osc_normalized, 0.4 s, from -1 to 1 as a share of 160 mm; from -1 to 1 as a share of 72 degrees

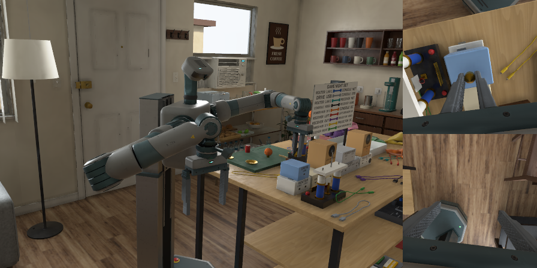R 285 -544 233, 0 -1 -100, -63 -78 0, 128. L 559 263 199, -1 0 -100, -80 60 1, 23. Base. Camera 535 -1494 712, -26 93 -24, 96 28 3

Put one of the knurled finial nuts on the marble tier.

[0.000, -0.002, -0.001, 0.000, 0.000, 0.000, -1.00, 0.393, -0.542, 0.066, 0.003, 0.001, 0.341, 0.80, 0.000, 0.000, 0.000]
